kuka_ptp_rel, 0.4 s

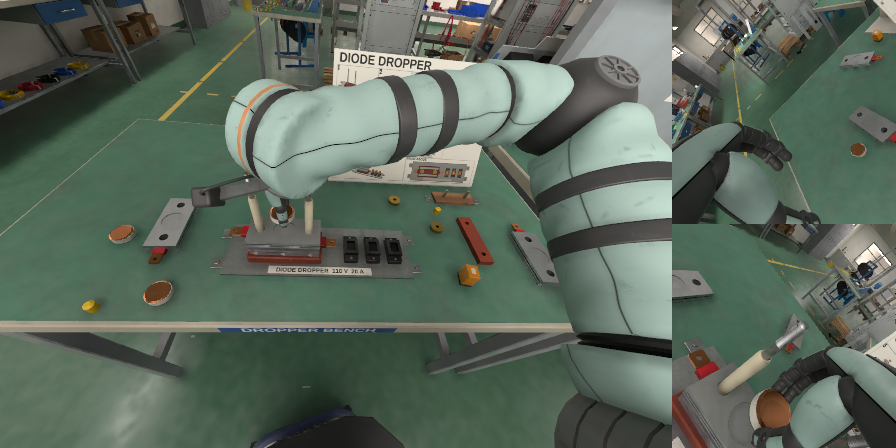R joints 120 52 -78 120 107 -109 134, 501 -40 120, 0 0 -100, 100 -6 0, 33, tips 13 14 104, 20 60 105, 5 60 105. L joints 125 107 -64 102 143 -109 54, 469 372 321, 0 -1 -100, -98 21 0, 53, tips 13 -7 104, 20 -72 105, 6 -72 105. Torso joints 119. Base. Camera 236 -26 395, 60 -26 -76, -29 -95 9

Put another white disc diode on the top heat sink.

R: PTP_REL {A1 -0.80, A2 -0.57, A3 -1.04, A4 0.63, A5 -1.61, A6 -0.07, A7 0.95}
R: GRIP(18.3)
L: GRIP(53.3)
